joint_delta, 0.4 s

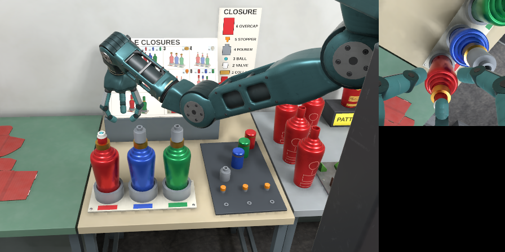R joints -47 51 64 -29 -87 -136, 517 393 285, 0 0 -100, -100 5 0, 45, tips 0 -31 153, 27 15 153, -26 15 152. Torso joints 755. Base. Camera -422 391 839, 82 -18 -54, -19 -98 2

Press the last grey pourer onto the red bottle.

R587395658531479419501t500499500i500500500m500500500 B500500500
